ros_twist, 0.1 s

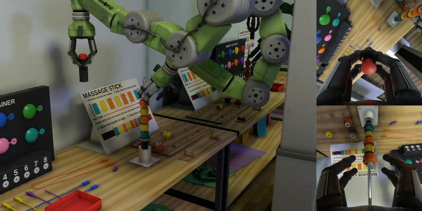R 505 -159 1015, 61 -12 -79, 19 98 0, 63, tips 18 -39 147, 18 40 147, -18 39 147, -18 -39 147. L 636 88 1177, 0 0 -100, -84 -54 0, 0, tips 18 7 146, 18 -7 146, -18 -9 145, -18 6 145. Base. Camera -235 1155 1414, 45 -85 -28, -88 -47 0

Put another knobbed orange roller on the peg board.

right_twist: {linear: {x: 0.087, y: -0.022, z: -0.040}, angular: {x: 0.00, y: 0.00, z: 0.00}}
right_gripper: {position: 0.054}
right_thumb: {thumb_x: 0.000, thumb_y: 0.012, thumb_z: 0.000}
right_index: {index_x: 0.000, index_y: -0.010, index_z: 0.000}
right_middle: {middle_x: 0.000, middle_y: 0.000, middle_z: 0.000}
right_ring: {ring_x: 0.000, ring_y: 0.000, ring_z: 0.000}
left_twist: {linear: {x: 0.000, y: 0.000, z: 0.000}, angular: {x: 0.00, y: 0.00, z: 0.00}}
left_gripper: {position: 0.000}
left_thumb: {thumb_x: 0.000, thumb_y: 0.000, thumb_z: 0.000}
left_index: {index_x: 0.000, index_y: 0.000, index_z: 0.000}
left_middle: {middle_x: 0.000, middle_y: 0.000, middle_z: 0.000}
left_ring: {ring_x: 0.000, ring_y: 0.000, ring_z: 0.000}
cmd_vel: {linear: {x: 0.000, y: 0.000}, angular: {z: 0.00}}
